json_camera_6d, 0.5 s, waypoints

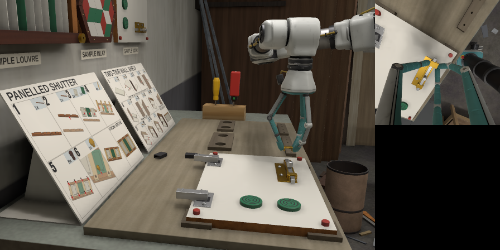R 282 57 945, -1 97 23, 98 5 -17, 16, tips 0 -29 200, 6 3 200, -6 3 200. Base. Camera 360, 1 -97 -23
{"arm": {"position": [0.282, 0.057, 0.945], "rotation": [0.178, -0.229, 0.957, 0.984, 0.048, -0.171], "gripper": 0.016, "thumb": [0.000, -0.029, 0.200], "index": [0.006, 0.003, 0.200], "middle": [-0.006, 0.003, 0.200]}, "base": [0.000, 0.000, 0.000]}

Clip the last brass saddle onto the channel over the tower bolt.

{"arm": {"position": [0.279, 0.075, 0.932], "rotation": [0.168, -0.225, 0.960, 0.986, 0.048, -0.161], "gripper": 0.002, "thumb": [0.000, -0.025, 0.199], "index": [0.005, 0.000, 0.199], "middle": [-0.004, 0.001, 0.199]}, "base": [0.000, 0.000, 0.000]}
